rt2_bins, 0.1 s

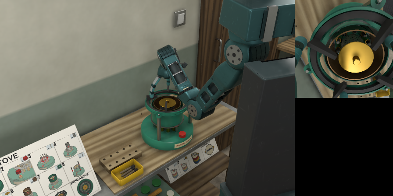R 511 108 252, 3 -1 -100, -93 37 -3, 144, tips 0 -77 156, 71 41 152, -71 41 151. Base. Camera -667 501 1008, 82 -20 -54, -26 -97 -3

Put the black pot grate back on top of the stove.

0 128 124 137 128 128 126 0 128 123 126 132 131 126 124 130 127 128 128 128
